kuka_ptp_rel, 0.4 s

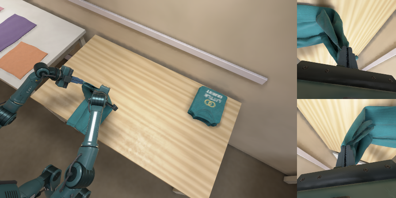R joints 108 14 -111 43 -55 54 106, 719 -83 1012, 48 41 -78, -85 0 -52, 2. L joints 81 6 -33 44 -127 80 105, 719 84 1008, 48 -43 -77, 85 1 53, 3. Torso joints 299. Base. Camera 422 -507 1844, 42 20 -89, 48 -87 3

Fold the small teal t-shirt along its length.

R: PTP_REL {A1 -2.36, A2 0.74, A3 6.64, A4 0.02, A5 -6.98, A6 2.05, A7 1.60}
R: GRIP(0.0)
L: PTP_REL {A1 -1.50, A2 -2.90, A3 8.59, A4 0.04, A5 -8.00, A6 2.71, A7 -2.34}
L: GRIP(4.7)
